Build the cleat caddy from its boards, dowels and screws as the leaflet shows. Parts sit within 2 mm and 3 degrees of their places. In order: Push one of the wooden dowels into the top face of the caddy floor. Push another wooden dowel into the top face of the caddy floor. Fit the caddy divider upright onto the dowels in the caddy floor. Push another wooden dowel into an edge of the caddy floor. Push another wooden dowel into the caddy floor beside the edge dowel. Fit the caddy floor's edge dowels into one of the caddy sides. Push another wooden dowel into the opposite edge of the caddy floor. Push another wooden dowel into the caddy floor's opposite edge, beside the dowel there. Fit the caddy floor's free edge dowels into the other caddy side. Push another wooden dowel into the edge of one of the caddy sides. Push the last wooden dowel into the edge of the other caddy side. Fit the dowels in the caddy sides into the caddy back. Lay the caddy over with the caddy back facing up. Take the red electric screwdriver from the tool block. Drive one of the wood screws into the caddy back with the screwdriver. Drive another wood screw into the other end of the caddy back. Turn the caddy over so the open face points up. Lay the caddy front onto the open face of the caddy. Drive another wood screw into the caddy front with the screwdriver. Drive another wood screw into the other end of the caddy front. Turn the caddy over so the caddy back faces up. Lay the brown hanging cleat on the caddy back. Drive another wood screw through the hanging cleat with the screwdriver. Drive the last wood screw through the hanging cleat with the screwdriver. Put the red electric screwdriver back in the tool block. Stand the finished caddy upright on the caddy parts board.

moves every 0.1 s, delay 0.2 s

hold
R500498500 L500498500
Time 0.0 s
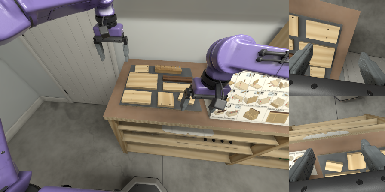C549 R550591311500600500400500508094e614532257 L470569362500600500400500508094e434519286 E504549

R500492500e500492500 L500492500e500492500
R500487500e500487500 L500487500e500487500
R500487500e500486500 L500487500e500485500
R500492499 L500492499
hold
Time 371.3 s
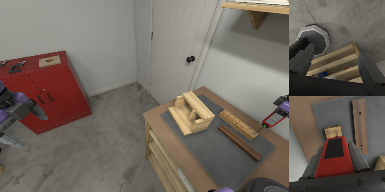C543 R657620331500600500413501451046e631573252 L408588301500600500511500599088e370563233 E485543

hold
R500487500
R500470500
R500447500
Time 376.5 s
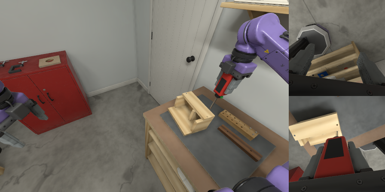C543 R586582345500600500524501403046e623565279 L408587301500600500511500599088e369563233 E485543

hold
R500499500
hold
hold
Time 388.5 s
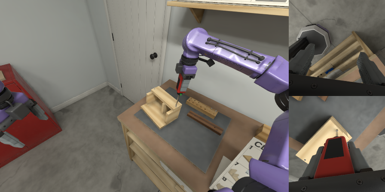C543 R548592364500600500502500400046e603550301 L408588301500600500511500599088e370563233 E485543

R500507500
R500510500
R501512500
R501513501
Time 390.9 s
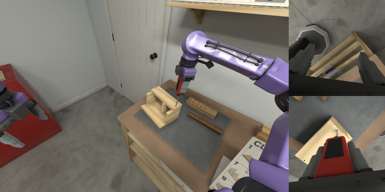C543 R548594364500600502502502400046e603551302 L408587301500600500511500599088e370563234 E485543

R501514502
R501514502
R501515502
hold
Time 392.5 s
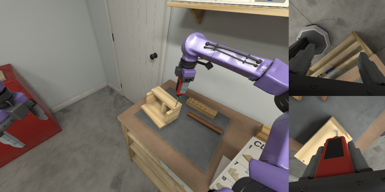C543 R548595364500600502503502400046e604551302 L408587301500600500511500599088e370563234 E485543

hold
R501515501
hold
R501515502
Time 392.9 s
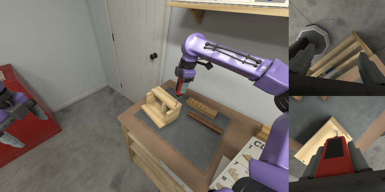C543 R548595364500600502503502400046e604551302 L408587301500600500511500599088e370563234 E485543

R501515502
hold
hold
hold
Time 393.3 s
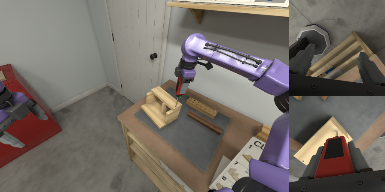C543 R548596364500600502504502400046e604551302 L408587301500600500511500599088e370563234 E485543

hold
R501503502
R501491502
R501476502
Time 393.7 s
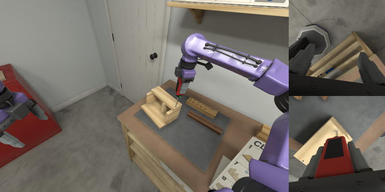C543 R548596364500600502503502400046e604551302 L408587301500600500511500599088e370563234 E485543

R501462500
R500457498
R499463497
R499477499
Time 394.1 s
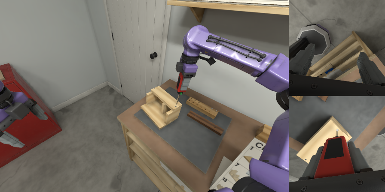C543 R548587363499600500501500400046e601547300 L408587301500600500511500599088e369562232 E485543

R500489501
hold
hold
hold
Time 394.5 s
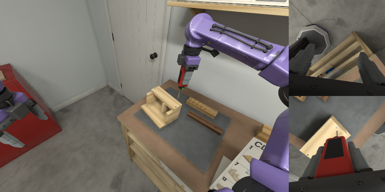C543 R548582363500600500501500400046e600544299 L408587301500600500511500599088e370562232 E485543

hold
hold
hold
B500500493
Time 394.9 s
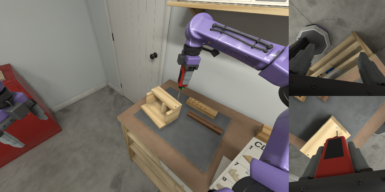C543 R548581363500600500501500400046e600544300 L408587301500600500511500599088e370562233 E485543

B500500481
R501499499 B500500465
L502500500 B500500452
R503499500 B500500441
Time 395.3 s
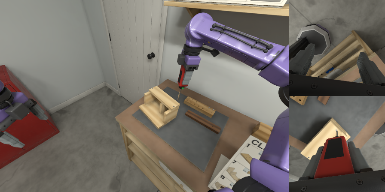C543 R548581363500600500501500400046e600544300 L408588301500600500511500599088e370562233 E485543

R503499500 L502500501 B500500432
R502499499 B500500426
L501499500 B500500423
B500500423
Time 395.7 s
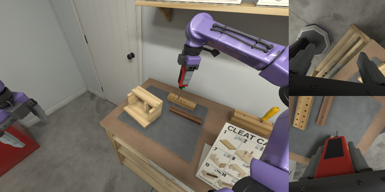C543 R548581363500600500501500400046e600544299 L408588301500600500511500599088e370562233 E485543

B500500425
L500500499 B500500430
B500500438
B500500449
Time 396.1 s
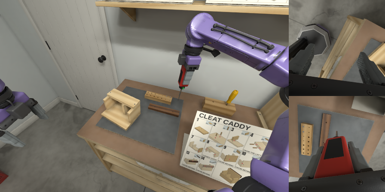C543 R548582363499600500501500400046e600544299 L408587301500600500511500599088e369562233 E485543

B500500462
R498498499 L498500498 B500500476
R497498500 B500500489
L497500498
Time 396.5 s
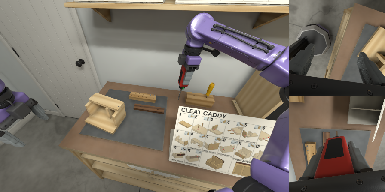C543 R548582363499600500501500400046e600544299 L408587301500600500511500599088e369562233 E485543

R497499500
L499500499
hold
hold
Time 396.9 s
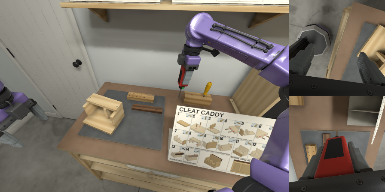C543 R548581363500600500501500400046e600544300 L408587301500600500511500599088e370562233 E485543

hold
hold
hold
L504507507501493499460
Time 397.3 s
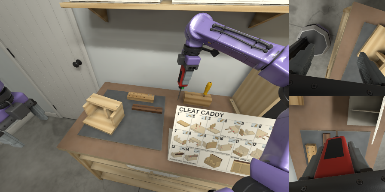C543 R548582364500600500501500400046e600544300 L408587301500600500511500599088e369562233 E485543

L509515515503485497460
L516527527506471494460
L521535537510461491482
L525542546514455488500
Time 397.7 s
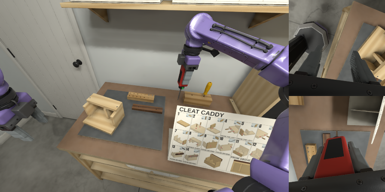C543 R548581364500600500501500400046e600544300 L410591305502600502498498600048e370563235 E485543

L528547552517453485500e499522510
L531550556520455482500
L532551559522459480500
L532551560524464478500
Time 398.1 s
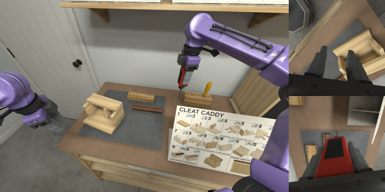C543 R548582364500600500501500400046e600544300 L419605320511597521449487585040e370569239 E485543

L532550561525468476500
Re500501500 L533550560525473474500e504534513
L532548559524478473500e507537516
L530544553521483475500e509538517
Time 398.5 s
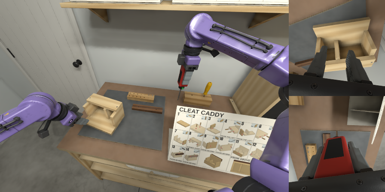C543 R548582363500600500501500400046e600544300 L429622340520585549418486556040e371577243 E485543

L526539547517488479500e512535519
L520532537512493485500
L515525529508496491500
L509516518
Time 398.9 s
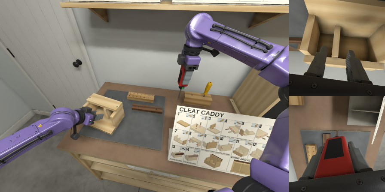C543 R548582363500600500501500400046e600544300 L438635355529568568409498541040e375588249 E485543

hold
hold
hold
hold
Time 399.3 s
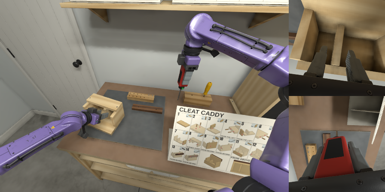C543 R548582363500600500501500400046e600544300 L440639360530564570408500539040e377592252 E485543

L502506507
L505513515
L507519521
L508520523
L509521523
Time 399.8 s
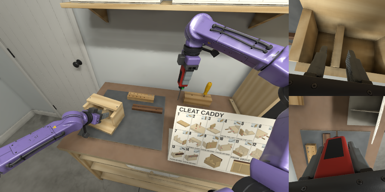C543 R548582364500600500501500400046e600544300 L441642363530564571408500539040e379593256 E485543

L509520522
L508517517
L506512512
L503506507
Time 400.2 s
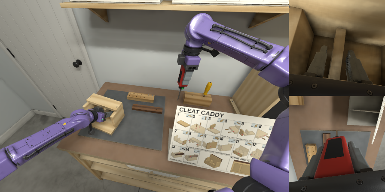C543 R548582363500600500501500400046e600544300 L444648370530564570408500539040e384596262 E485543

hold
hold
hold
L500500499500500500460
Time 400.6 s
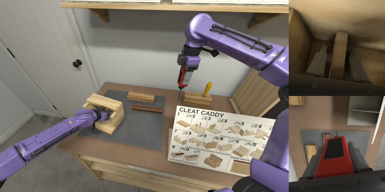C543 R548582364500600500501500400046e600544300 L445651373530564571408500539040e386597264 E485543

hold
hold
hold
hold
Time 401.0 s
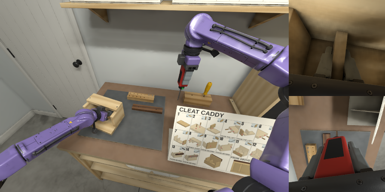C543 R548582363500600500501500400046e600544300 L445651373530564571408500539022e386597264 E485543

hold
L500485499e498498499
L499471499501502502500
L497458496504510513500
L494451494510521526500
L493455489513531537500
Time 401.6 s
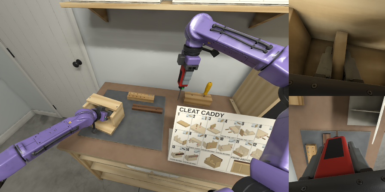C543 R548582363500600500501500400046e600544299 L445647372530565570408500540022e385594262 E485543

L491463488515537542500e490474494
L490473489515539545500
L489481489515541546500
L489486489515541546500
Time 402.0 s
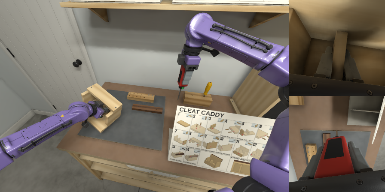C543 R548582363500600500501500400046e600544299 L443636369528567568433463564022e382586262 E485543

L488489488514542546500
L489493487514542545500e494490492
L489496487513542545500e495492493
L489501486512542544500
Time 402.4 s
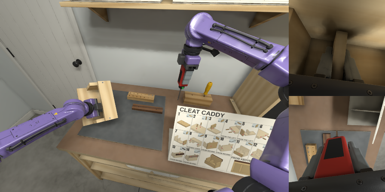C543 R548581363500600500501500400046e600544299 L439633365524571567503431572022e380580259 E485543

L489504487511542544500
L489508487510542543500
L490511487510543543500
L489515487509543543500e498497496
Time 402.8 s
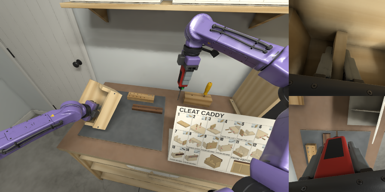C543 R548582363500600500501500400046e600544299 L436636362520573565559438551022e378578257 E485543

L490518488508542542500e498500498
L491523488507539539500
L493525490505534533500
L495528492504523522500
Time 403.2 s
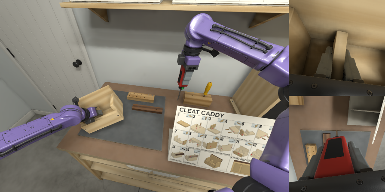C543 R548582363500600500501500400046e600544299 L432642358515576563598480502022e378577257 E485543

L497527494502512511500
L498520495
hold
hold
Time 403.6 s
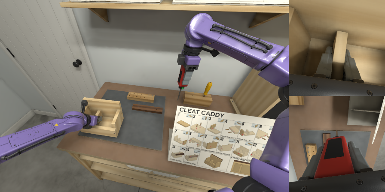C543 R548582363500600500501500400046e600544299 L430652357512577563598500482022e379579258 E485543

hold
L501496498
hold
L501496498501501499500
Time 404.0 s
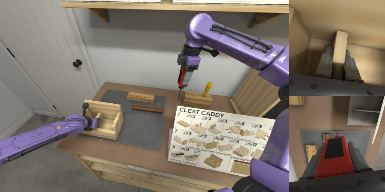C543 R548582363500600500501500400046e600544299 L430653357512577563598500481022e379580258 E485543

hold
R501497497
R501497496
hold
hold
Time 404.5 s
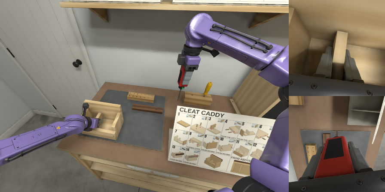C543 R548582363500600500501500400046e600544299 L430653357513577563598500481022e379580258 E485543

hold
L500497499500500498500
L500498499
hold
hold
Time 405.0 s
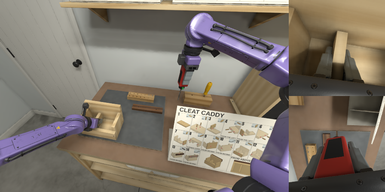C543 R548582363500600500501500400046e600544299 L430653357513577563598499481022e379580258 E485543

hold
L501497497
L501498496
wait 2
L501499497
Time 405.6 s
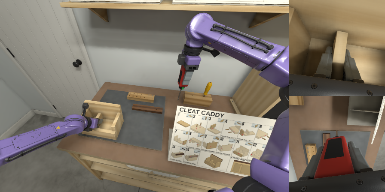C543 R548582363500600500501500400046e600544299 L430653357513577563598499481022e379580258 E485543

hold
hold
L500496498
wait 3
L500496498
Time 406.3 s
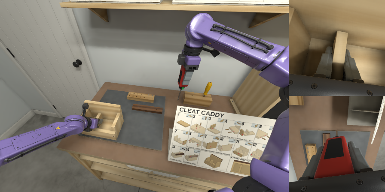C543 R548582363500600500501500400046e600544299 L430653356513577563598499481022e378580257 E485543

hold
hold
hold
L500496498
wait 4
L501499499500500500518
hold
hold
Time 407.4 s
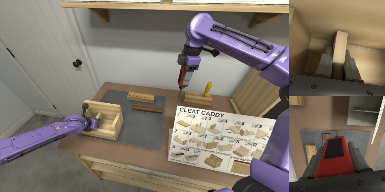C543 R548582363500600500501500400046e600544299 L430653357513576563598499480030e378580258 E485543

hold
hold
hold
L499496495
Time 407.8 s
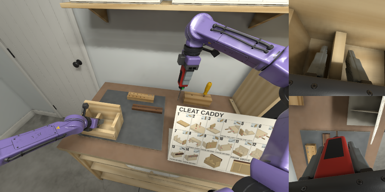C543 R548582363500600500501500400046e600544299 L430653357513577563598499480040e378580258 E485543

L498487487
L497474479
L495458472500498499500
L496447474497491497500e489479477
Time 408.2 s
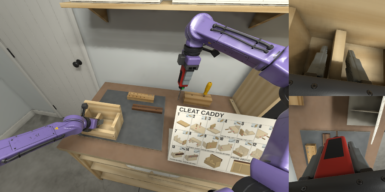C543 R548582363500600500501500400046e600544299 L430650354513577563598499480040e377578255 E485543

L499442485491478493500e498474493
L504445499485467490500
L507451510481459488500
L510456517479455487500
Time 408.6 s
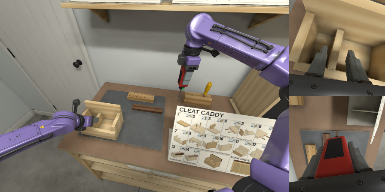C543 R548581363500600500501500400046e600544300 L429632349505582558599491504040e375571252 E485543

L511462520479453487500e541465546
L513466521479452487500e547469546
L514472522480453487500e551476545
L515478522480454487500e554483543
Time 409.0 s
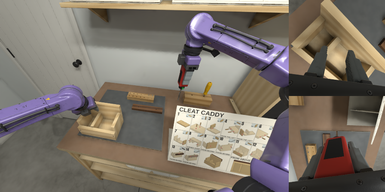C543 R548581363500600500501500400046e600544299 L432621354494592539586484549040e386560265 E485543

L515486522480455487500e555492540
L515494519482457488500e552501536
L513502516484462489500
L511509513487469491500
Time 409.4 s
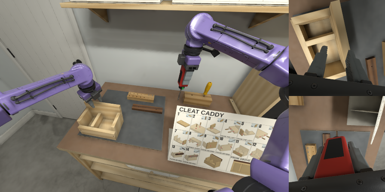C543 R548581363500600500501500400046e600544299 L436616361494599514549491587040e403556277 E485543

L507515510491479494500
L505517507495487497500
hold
L501506501
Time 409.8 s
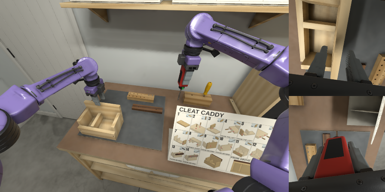C543 R548581363500600500501500400046e600544299 L439620365500600501522499598040e414560284 E485543

hold
hold
hold
hold
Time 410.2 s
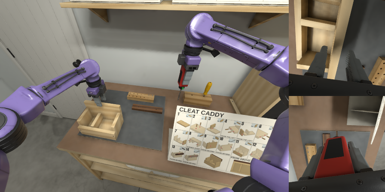C543 R548581363500600500501500400046e600544299 L440621365500600500519500598040e415561285 E485543

hold
R500499500
R499499501
hold
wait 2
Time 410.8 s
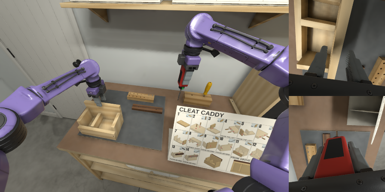C543 R548582363500600500501500400046e600544300 L440621365500600500520500598040e415561285 E485543

hold
L499498500
L498498500499500499500
L498508500
L499521499
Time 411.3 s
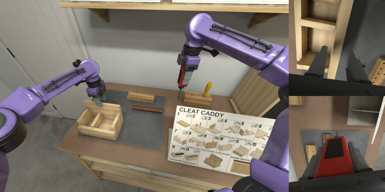C543 R548582364500600500501500400046e600544300 L439621365500600500520500598040e415561285 E485543

L500533499500500500500
L500538500
L500539500
L500537499
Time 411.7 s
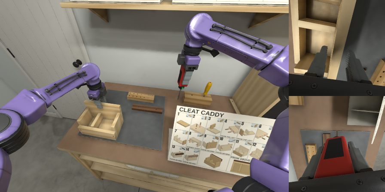C543 R548582364500600500501500400046e600544300 L439629365500600500519500598040e415564286 E485543

L500530499e498516501
L500521499
L500511500
hold
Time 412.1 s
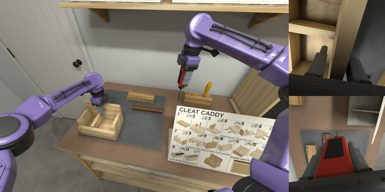C543 R548582364500600500501500400046e600544300 L439640365500600500520500598040e415569286 E485543

hold
hold
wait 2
L500500499500500500460
hold
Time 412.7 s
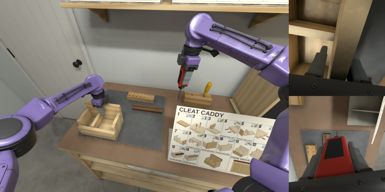C543 R548582364500600500501500400046e600544300 L439641365500600500520500598040e415570286 E485543

hold
hold
hold
hold
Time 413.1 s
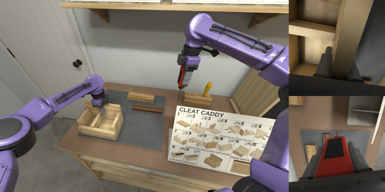C543 R548582364500600500501500400046e600544300 L439641365500600500520500598022e415570286 E485543

L500484500
L500468500
L499453500
L500444498
L501440497
